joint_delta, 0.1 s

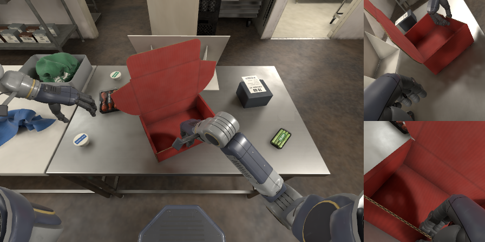R joints 35 24 -73 118 18 -90 25, 384 -19 60, -10 5 -99, 89 45 -7, 0, tips 14 39 125, 20 52 125, 4 53 124, -13 52 122, -28 51 109. L joints 76 67 -65 83 98 -95 -64, 438 359 154, 0 -1 -100, -35 94 -1, 75, tips 15 -2 124, 21 -92 125, 4 -92 125, -13 -92 121, -27 -90 109. Torso joints 514. Base. Head 0 55. Camera 105 1 604, 57 0 -82, 0 -100 0

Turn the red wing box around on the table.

R422498513494417470624500t502517494i500492497m500499500r500498499l500499500 L500500500500500500500501t500500500i500500500m500500500r500500501l499497499 B500500500
